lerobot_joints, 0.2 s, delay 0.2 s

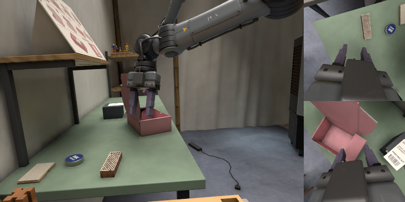R joints 9 59 -67 104 -9 -14 37, 330 -195 157, 38 50 -78, 80 -60 0, 60. L joints -6 25 -37 100 8 -81 92, 358 223 143, 18 24 -95, 85 -52 3, 45. Torso joints 662. Base. Camera 396 766 268, -13 -98 -17, -99 14 -6
{"right_j1.pos": 9.3, "right_j2.pos": 59.2, "right_j3.pos": -67.1, "right_j4.pos": 104.5, "right_j5.pos": -8.6, "right_j6.pos": -13.8, "right_j7.pos": 37.3, "right_grip.pos": 63, "left_j1.pos": -5.9, "left_j2.pos": 25.5, "left_j3.pos": -36.7, "left_j4.pos": 100.4, "left_j5.pos": 7.6, "left_j6.pos": -80.8, "left_j7.pos": 92.2, "left_grip.pos": 48, "t1.pos": 661.7, "forward.pos": 0.0, "left.pos": 0.0, "turn_left.pos": 0.0}

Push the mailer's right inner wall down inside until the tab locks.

{"right_j1.pos": 9.3, "right_j2.pos": 59.2, "right_j3.pos": -67.1, "right_j4.pos": 104.5, "right_j5.pos": -8.6, "right_j6.pos": -13.8, "right_j7.pos": 37.3, "right_grip.pos": 63, "left_j1.pos": 12.0, "left_j2.pos": 34.6, "left_j3.pos": -78.5, "left_j4.pos": 104.5, "left_j5.pos": 15.2, "left_j6.pos": -85.9, "left_j7.pos": 101.9, "left_grip.pos": 43, "t1.pos": 661.6, "forward.pos": -0.1, "left.pos": 0.0, "turn_left.pos": 0.0}
